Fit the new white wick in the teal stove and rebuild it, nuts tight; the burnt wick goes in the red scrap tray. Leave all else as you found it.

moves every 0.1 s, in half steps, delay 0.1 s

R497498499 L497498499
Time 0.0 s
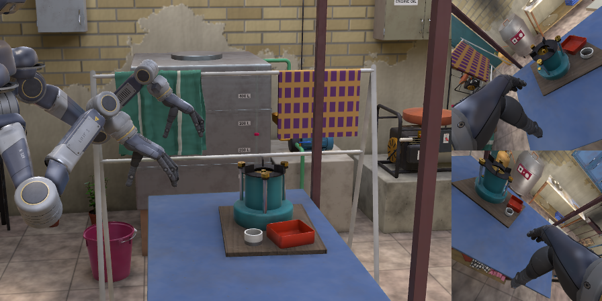C515 R448620622500600500599500513096t515488623i521606624m504606625r487607622l472604602e392612560 L463613727500600500401500487096t515512623i521394624m504394625r487393622l472396602e386612754

R497494499 L497494499
R498480501e501482502 L497480499e502482499
R498464501e501464502 L498464501e500464500
R497452499e503454501 L498452501e503454501
R497450499e507454500 L496450500e504454500
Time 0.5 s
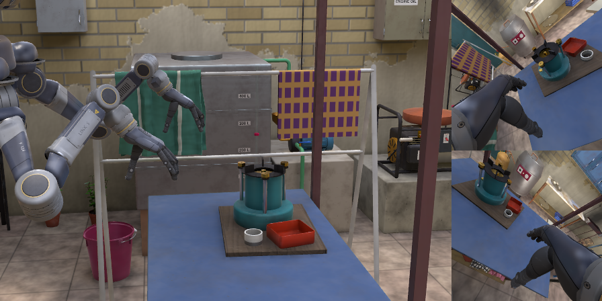C515 R448614622500600500599500513096t515488623i521606624m504606625r487607622l472604602e393608560 L463607727500600500401500487096t515512623i521394624m504394625r487393622l472396602e386608754

R498454501e506456501 L497454499e504456500
R498458501e501460502 L499458498e502458499
R497460499e498460501 L497460499e500460500
R497468499e494464499 L497466499e497464499
R497482499e493478500 L498482501e494478499
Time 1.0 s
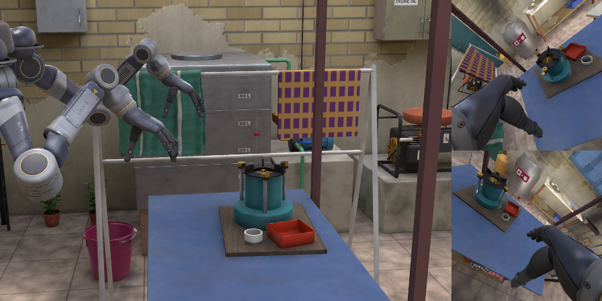C515 R448602622500600500599500513096t515488623i521606624m504606625r487607622l472604602e393596560 L463595727500600500401500487096t515512623i521394624m504394625r487393622l472396602e386596754

hold
hold
L497498499
hold
hold
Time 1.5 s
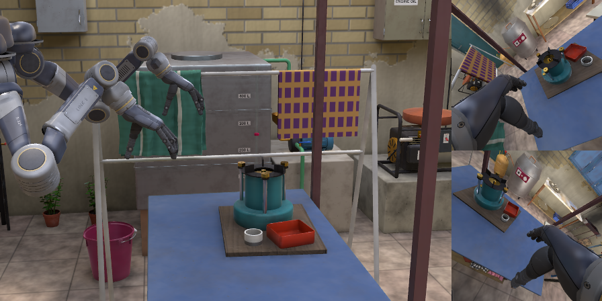C515 R448601622500600500599500513096t515488623i521606624m504606625r487607622l472604602e392593560 L463594727500600500401500487096t515512623i521394624m504394625r487393622l472396602e386593753

B501500496
B505500486
B510501472
B514501460
B518501449
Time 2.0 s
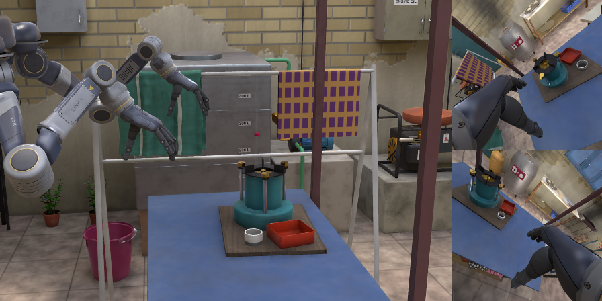C515 R448601615500600500600500507096t515488623i521606624m504606625r487607622l472604602e390593558 L469593720500600500400500493096t515512623i521394624m504394625r487393622l472396602e392593751

B521501440
B523501433
B524501429
B525501427
B525501427
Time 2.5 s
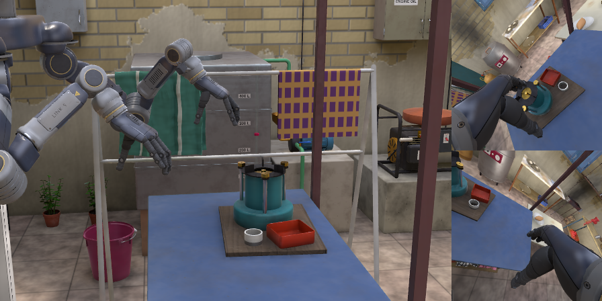C515 R447601588500600500598500482096t515488623i521606624m504606625r487607622l472604602e376593547 L493594684500600500402500518096t515512623i521394624m504394625r487393622l472396602e423593735

B524501429
B523501433
B521501440
B517501450
B513501461
